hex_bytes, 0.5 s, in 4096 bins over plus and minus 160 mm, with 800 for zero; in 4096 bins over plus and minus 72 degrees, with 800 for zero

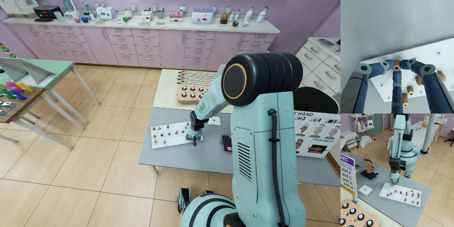R 145 721 324, 0 100 0, -81 0 59, 12, tips 0 -15 146, 11 7 146, -12 7 146. Base. Camera 763, 0 81 59, 100 0 0

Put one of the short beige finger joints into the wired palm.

68757D42A80880B800FFF800800800800800800800800800800800800
